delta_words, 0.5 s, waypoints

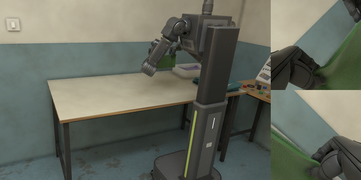R 327 395 1914, -15 94 31, -42 -34 84, 6, tips 12 24 104, 19 43 106, 5 43 107, -11 41 103, -23 40 92. L 174 397 1838, -4 93 35, 14 36 -92, 5, tips 15 -24 105, 19 -42 106, 4 -42 108, -11 -39 102, -23 -40 92. Base. Camera 658, 2 36 93, 100 -6 0

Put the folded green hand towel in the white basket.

R right 3 down 1 away 3 tipaway 0 close 6t503526490i497483492m499490494r501497499l500500500 L right 2 away 3 tipaway 0 close 5t500473490i497516492m500511494r500500500l500500500 B533415500
